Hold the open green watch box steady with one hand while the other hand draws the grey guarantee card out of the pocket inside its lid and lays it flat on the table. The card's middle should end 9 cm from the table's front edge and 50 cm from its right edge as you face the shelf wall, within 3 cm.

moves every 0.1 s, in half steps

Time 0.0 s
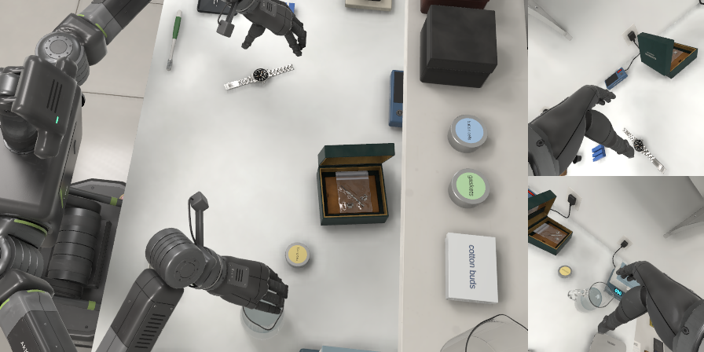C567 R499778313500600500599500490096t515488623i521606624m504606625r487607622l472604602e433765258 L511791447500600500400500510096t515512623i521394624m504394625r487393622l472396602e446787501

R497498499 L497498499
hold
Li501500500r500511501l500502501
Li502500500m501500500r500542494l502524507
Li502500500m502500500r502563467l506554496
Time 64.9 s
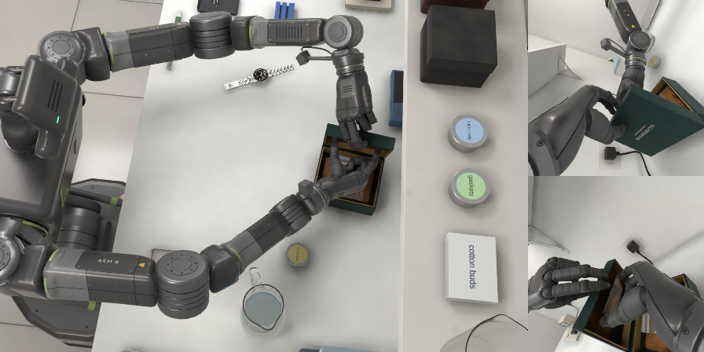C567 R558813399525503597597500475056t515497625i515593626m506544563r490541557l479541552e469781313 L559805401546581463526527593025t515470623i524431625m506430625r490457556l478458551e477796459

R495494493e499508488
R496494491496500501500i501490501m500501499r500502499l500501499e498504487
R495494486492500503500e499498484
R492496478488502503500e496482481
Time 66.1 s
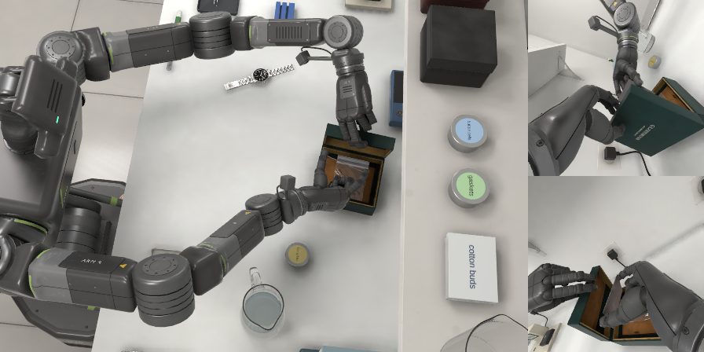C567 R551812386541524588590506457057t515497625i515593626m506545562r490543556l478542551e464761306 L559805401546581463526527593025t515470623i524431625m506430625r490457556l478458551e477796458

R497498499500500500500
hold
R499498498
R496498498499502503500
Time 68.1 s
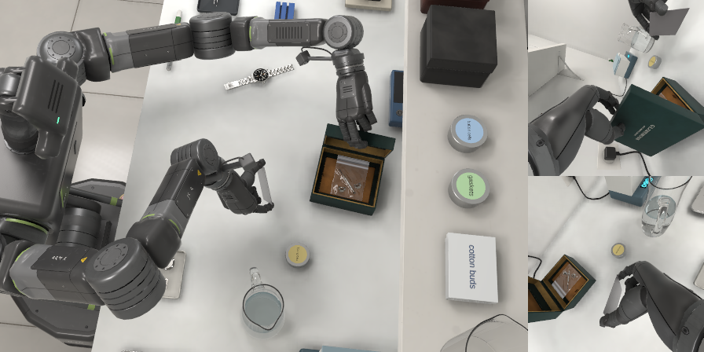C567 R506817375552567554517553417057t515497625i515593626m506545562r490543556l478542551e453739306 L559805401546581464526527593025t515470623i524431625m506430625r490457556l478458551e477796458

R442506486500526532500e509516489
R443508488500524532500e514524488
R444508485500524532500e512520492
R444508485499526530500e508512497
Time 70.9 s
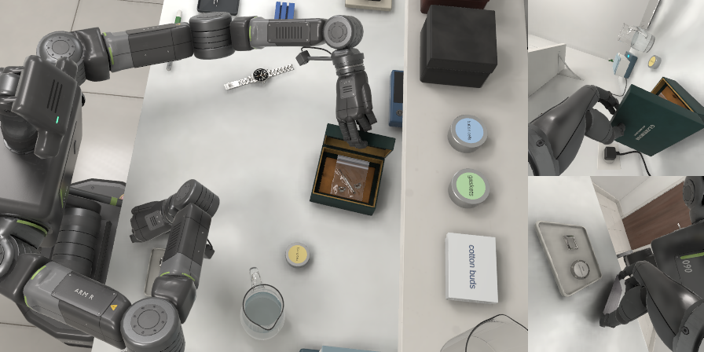C567 R444843359486594531409500459057t515497625i515593626m506545562r490543556l478542551e460767289 L559805401546581464526527593025t515470623i524431625m506430625r490457556l478458551e477796458

R499508498
hold
hold
hold
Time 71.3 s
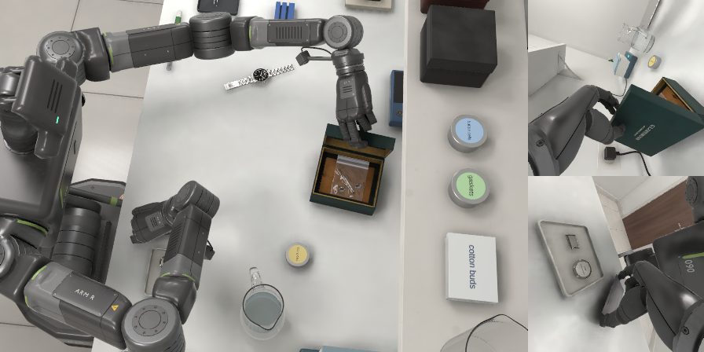C567 R444844359486594531409500459057t515497625i515593626m506545562r490543556l478542551e460768289 L559805401546581464526527593025t515470623i524431625m506430625r490457556l478458551e477796458

hold
hold
R500500500
hold
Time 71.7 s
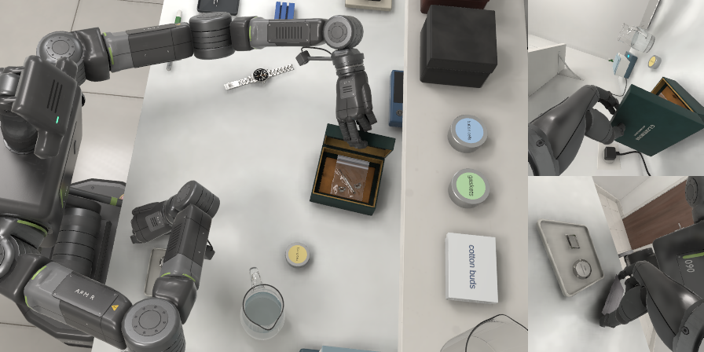C567 R444844359486594531409500459057t515497625i515593626m506545562r490543556l478542551e460768289 L559805401546581464526527593025t515470623i524431625m506430625r490457556l478458551e477796458

hold
hold
Rt500504501i500495501
Rt500501500i500499500
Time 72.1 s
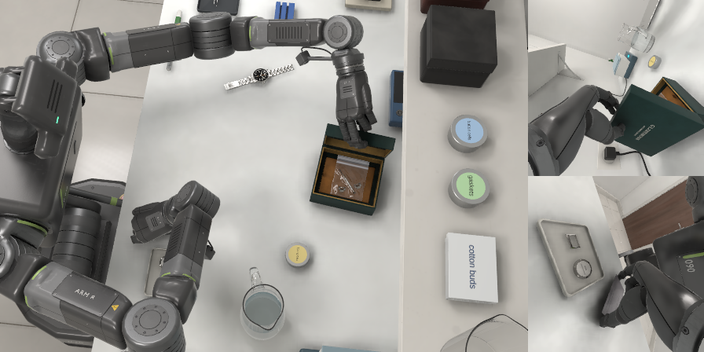C567 R444844359486594531409500459058t515497625i515593626m506545562r490543556l478542551e460768289 L559805401546581464526527593025t515470623i524431625m506430625r490457556l478458551e477796458

Rt500499500i500501500
Rt500499500i500502500
Rt500498500i500502500
Rt500498500i500502500
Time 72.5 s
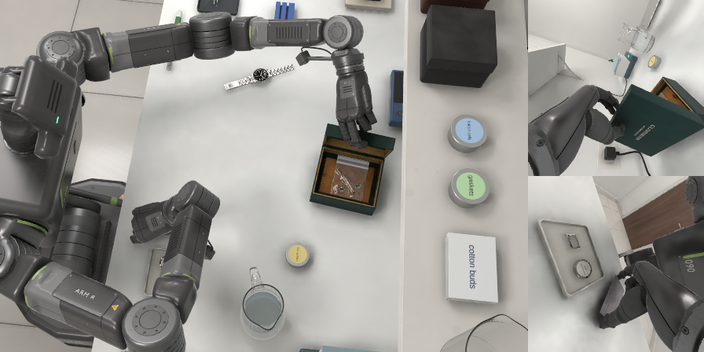C567 R444844359486594531409500459061t515494625i515596626m506545562r490543556l478542551e460768289 L559805401546581464526527593025t515470623i524431625m506430625r490457556l478458551e477796458

Rt500495499i500508499m500499504r500498504l500499503
Rt500495499i500508498m500498507
Rt500496499i500506498m500498507r500498507l501498506
Rt500497499m500500506l500499503
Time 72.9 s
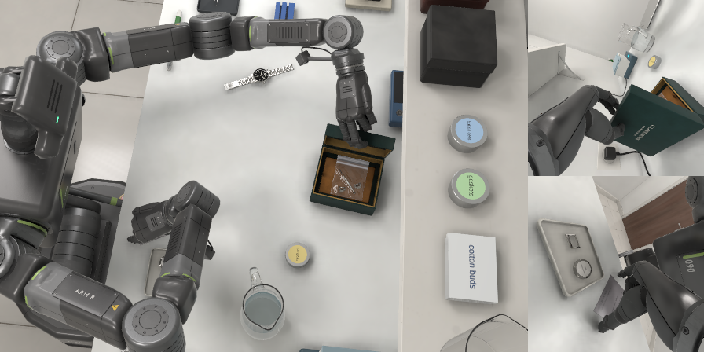C567 R444844359486594531409500459069t515489623i515602625m506543570r490541562l478540556e460768289 L559805401546581464526527593025t515470623i524431625m506430625r490457556l478458551e477796458

Ri500503499m500500505r500500504l501498503
Rr500500502l501499503
Rr500500502
hold
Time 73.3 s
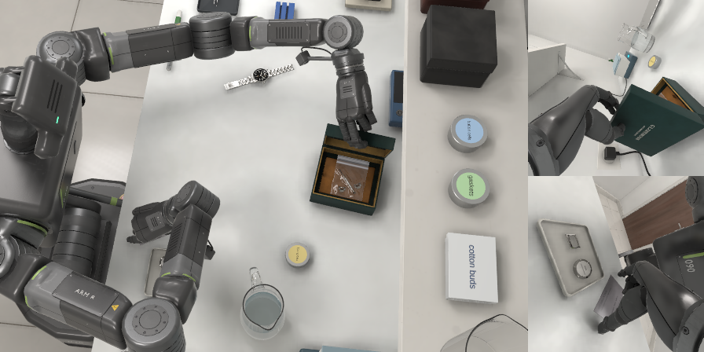C567 R444844359486594531409500459071t515488623i515604624m506543574r490541565l479539559e460768289 L559805401546581464526527593025t515470623i524431625m506430625r490457556l478458551e477796458

Rr500500501l500500501
hold
hold
hold
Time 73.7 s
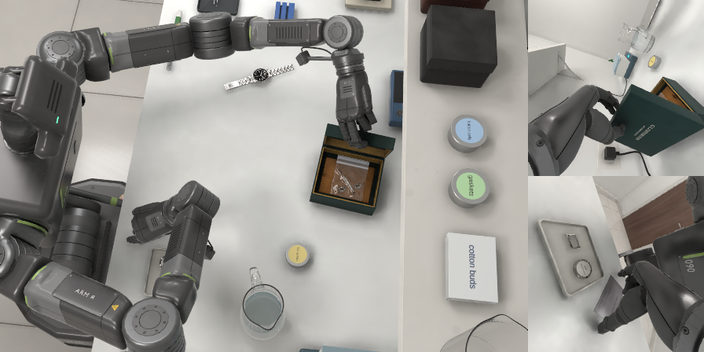C567 R444844359486594531409500459071t515488623i515604624m506543574r490541566l479539559e460768289 L559805401546581464526527593025t515470623i524431625m506430625r490457556l478458551e477796458

hold
hold
hold
hold
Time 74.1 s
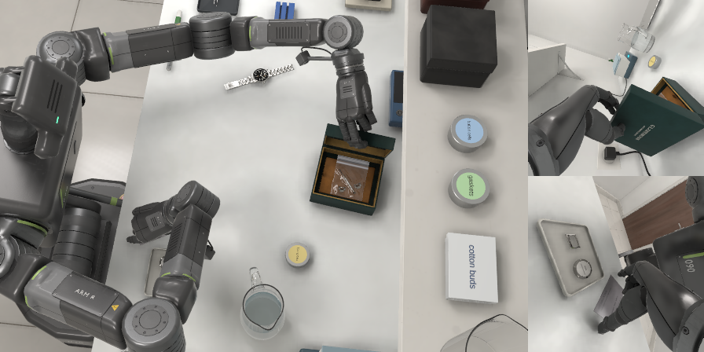C567 R444844359486594531409500459071t515488623i515604624m506543574r490541566l479539559e460768289 L559805401546581464526527593025t515470623i524431625m506430625r490457556l478458551e477796458

hold
R499486498 L497502499t505493499i499509498m500501500
R499474498 L497498499t502497499i500504499
R501464497 L497498499t500501500i500499500m500499500
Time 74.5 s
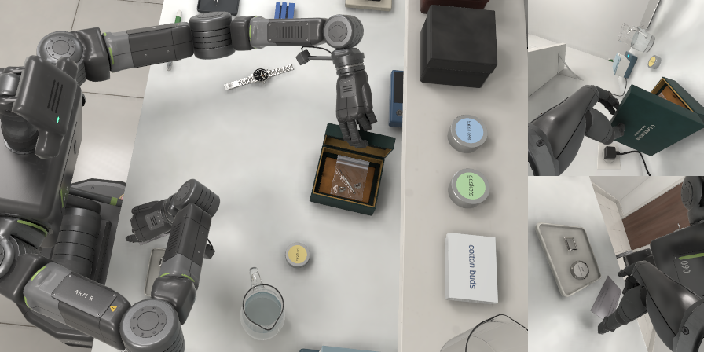C567 R444841359486594531409500459071t515488623i515604624m506543574r490541566l479539559e460767289 L559805402546581464526527593026t515471623i524430625m506430625r490457556l478458551e477796458

R504458495e491476497 Lt500501500
R512444489e485468489 Lt500502500i499498500m500498500
R519434485e481464486 Lt500502500i500498500m500497500
R522428482 Lt500505500i500496500m500495500
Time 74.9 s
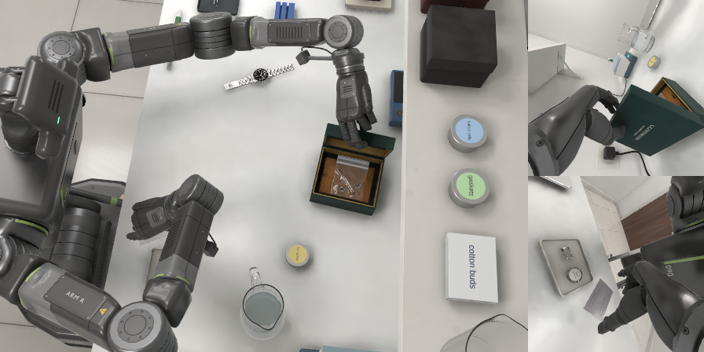C567 R447832357486594531409500459071t515488623i515604624m506543574r490541566l479539559e457761286 L559805401545581464526527593031t514473623i524428625m506427625r490457556l478458551e477796458

R520430484 Lt501513501i500490500m500488501r500502503l500500503
R512454489 Lt501518501i500486500m500485500r500502506l500501503
L499494498t500520501i500483500m500483500r500501504l501502506
L495480496t500519500i500483500m500484500r500500502l500501503
